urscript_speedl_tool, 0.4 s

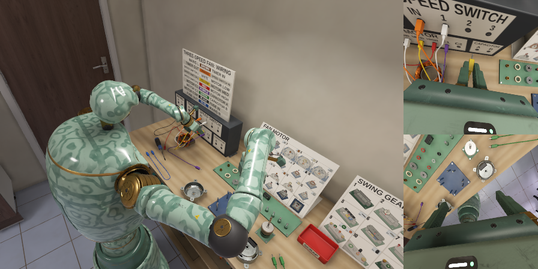R 189 621 525, -1 100 1, 17 1 -99, 110. L 23 768 1046, 55 76 35, 55 -1 -84, 11. Base. Camera 932, 2 60 80, 100 -4 0

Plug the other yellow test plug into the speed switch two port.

speedl(in_tool([0.000, 0.000, 0.000, 0.00, 0.00, 0.00]), a=5) # right
rq_move(0) # right
speedl(in_tool([0.070, -0.046, 0.037, 0.10, -0.01, -0.12]), a=5) # left
rq_move(254) # left
set_base([0.000, 0.000, 0.000])
